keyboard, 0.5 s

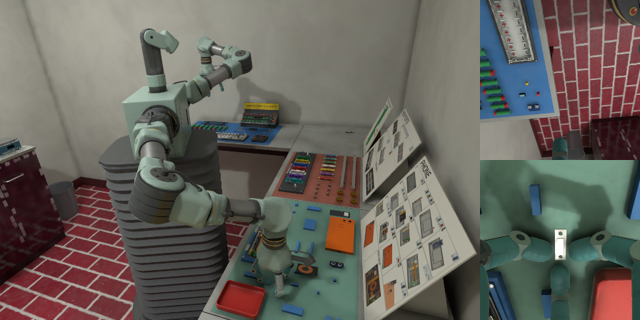R 55 649 584, 0 100 0, -79 0 -61, 18, tips 0 -17 133, 15 9 132, -15 9 133. L -191 327 1655, 0 100 0, 4 0 -100, 142, tips 0 82 147, 71 -41 147, -71 -41 147. Base. Camera 1450, -3 42 91, 100 6 0

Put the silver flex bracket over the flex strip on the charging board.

R> x10 thumb 0 5 -1 index -5 -3 0 middle 5 -3 0
